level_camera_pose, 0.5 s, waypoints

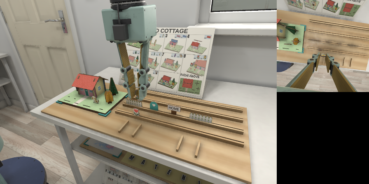R -20 251 475, 2 100 -1, 89 -2 -46, 25. Base. Camera 382, -3 47 88, 100 6 0
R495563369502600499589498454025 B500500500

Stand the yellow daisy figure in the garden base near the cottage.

R449563390500600500589500454000
